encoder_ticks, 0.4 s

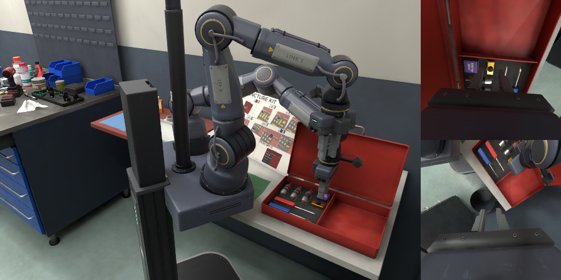R joints 66 -21 28 114 -6 72 -124, 251 -389 328, 1 0 -100, 100 -5 1, 24. L joints -41 84 29 56 -45 68 16, 384 -277 87, 0 0 -100, -86 -50 0, 34. Torso joints 583. Base. Camera -328 -930 741, 36 82 -45, 91 -41 -2
2794,1814,2363,3342,1976,2864,637,24,1579,2999,2375,2680,1531,2824,2235,34,583,0,0,2048

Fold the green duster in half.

2794,1811,2357,3344,1978,2863,631,24,1577,2998,2375,2682,1530,2824,2238,34,583,-38,-15,2117
